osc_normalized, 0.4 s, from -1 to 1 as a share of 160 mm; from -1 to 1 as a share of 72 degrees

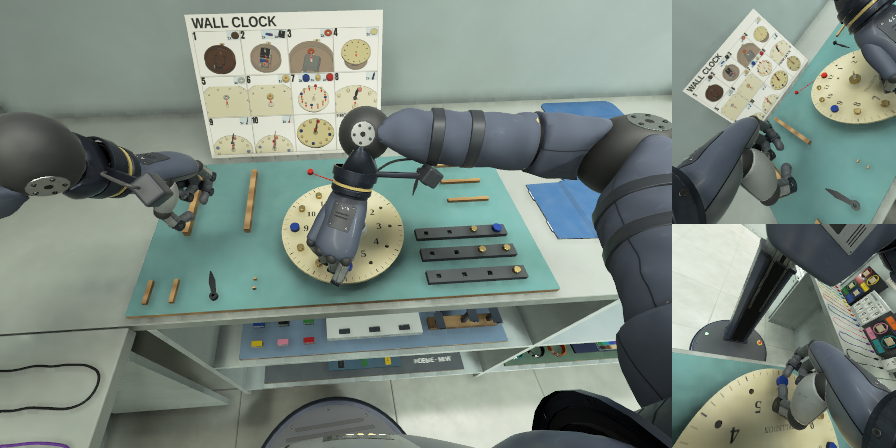R 369 -58 58, 0 0 -100, -87 50 0, 5, tips 18 33 106, 18 60 108, 7 45 63, -10 42 56, -22 42 51. L 455 168 139, 0 0 -100, -88 48 0, 11, tips 17 -29 107, 18 -65 108, 7 -44 74, -10 -41 66, -21 -39 60. Camera 123 -9 518, 59 -8 -80, -13 -99 0

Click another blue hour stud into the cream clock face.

[-0.002, 0.019, -0.004, 0.000, 0.000, 0.000, 1.00, 0.000, 0.000, 0.000, 0.000, 0.000, 0.000, 0.000, 0.000, 0.000, 0.000, 0.000, 0.000, 0.000, 0.000, 0.000, 0.000, 0.000, 0.000, 0.000, 0.000, 0.000, 0.77, 0.000, 0.000, 0.000, 0.000, 0.000, 0.000, 0.000, 0.000, 0.000, 0.000, 0.000, 0.000, 0.000, 0.000, 0.000]
